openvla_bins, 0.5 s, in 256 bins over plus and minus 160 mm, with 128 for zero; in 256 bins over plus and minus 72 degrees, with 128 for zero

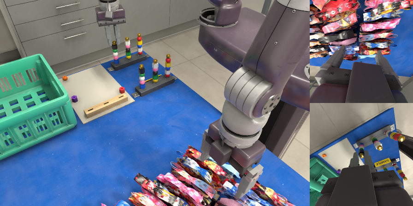R -153 -232 905, 0 73 68, 95 -21 23, 20. L 146 146 517, 0 73 68, -56 -56 61, 94. Base. Camera 566, 0 -73 -68

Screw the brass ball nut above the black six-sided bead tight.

127 128 128 128 50 57 53 128 128 128 128 128 128 255 128 128 128
